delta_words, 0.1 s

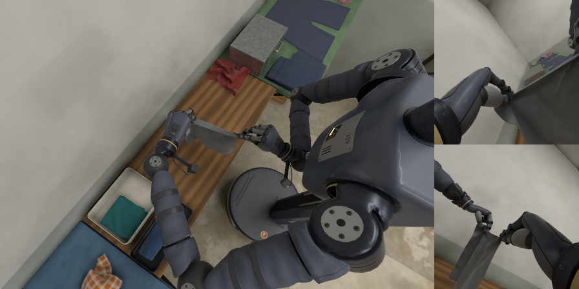R 133 608 283, -83 38 41, -34 -93 16, 0, tips 14 48 124, 24 52 126, 4 44 124, -10 43 56, -22 42 51. L -49 607 346, 25 70 67, -25 72 -65, 0, tips 14 -39 125, 22 -48 125, 8 -51 127, -11 -43 56, -22 -42 51. Base. Camera 876, 6 92 38, 100 -7 0

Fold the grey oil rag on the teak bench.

R right 3 down 3 near 24 tipaway 1 cw 4 tipleft 2t504521491i496485494m501493496r500500500l500500500 L right 12 down 3 away 1 cw 7t504474490i497512496m496513493r500500500l500500500 B500500500
